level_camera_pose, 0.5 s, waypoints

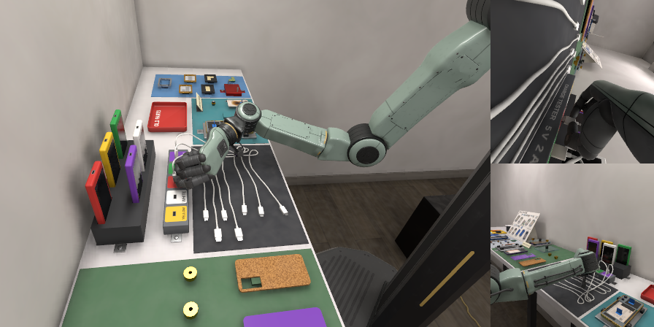R -140 482 548, -91 37 -20, 18 -10 -98, 2, tips 20 41 129, 25 70 132, 8 54 76, -14 51 68. Base. Camera 532, 5 61 79, 100 -9 0
R465620387409537480518490402002t500500500i500500500m500500500r500500500 B500500500

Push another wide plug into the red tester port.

R465621387410536477518485403000t506527484i505474481
